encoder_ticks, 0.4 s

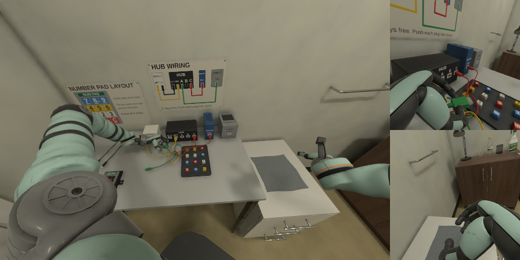R joints 104 49 -119 107 49 -69 -144, 593 -137 207, 63 52 -58, 51 -84 -21, 18, tips 14 18 90, 14 60 91, 5 37 62. L joints 62 84 -122 74 -114 -65 -65, 415 451 85, 7 -81 -58, -100 -5 -4, 6, tips 14 -24 91, 15 -48 94, 5 -38 53. Torso joints 295. Base. Head 32 38. Camera 105 48 631, 62 42 -67, 53 -85 -4
3233,2603,697,3264,2602,1268,414,18,14,18,90,14,60,91,5,37,62,2751,3005,664,2895,750,1309,1308,6,14,-24,91,15,-48,94,5,-38,53,295,0,0,2048,2413,2481

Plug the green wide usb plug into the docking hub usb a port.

3232,2602,697,3263,2601,1269,414,17,14,18,90,14,61,91,5,37,63,2737,3054,699,3043,962,1484,1075,0,14,-31,87,17,-37,88,5,-38,53,295,0,0,2048,2411,2481
